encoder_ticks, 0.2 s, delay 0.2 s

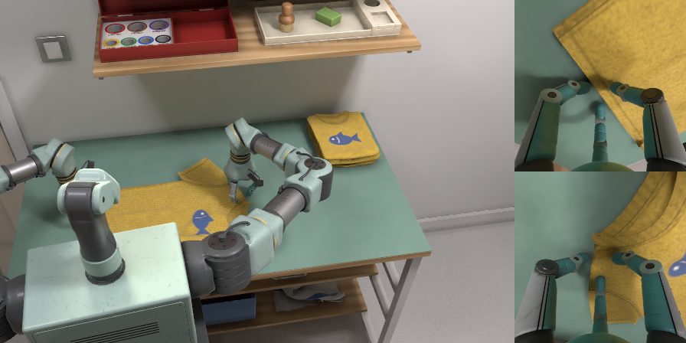R joints 73 52 -82 85 -129 99 98, 532 -355 797, 0 3 -100, 10 99 3, 40, tips 0 -28 147, 24 14 147, -24 14 147. L joints 84 24 -99 79 -114 86 -66, 563 104 797, -1 -12 -99, -9 -99 12, 35, tips 0 26 146, 22 -13 146, -22 -12 147. Torso joints 314. Base. Camera -563 -117 1993, 69 -19 -70, -25 -97 1
2882,2641,1114,3017,582,3176,3162,40,0,-28,147,24,14,147,-24,14,147,2998,2322,925,2944,748,3028,1295,35,0,26,146,22,-13,146,-22,-12,147,314,0,0,2048

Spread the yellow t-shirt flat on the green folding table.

2875,2634,1114,3006,582,3168,3161,40,0,-28,147,24,14,147,-24,15,147,2990,2321,926,2934,751,3022,1289,35,0,26,146,22,-13,146,-22,-12,147,314,0,0,2048
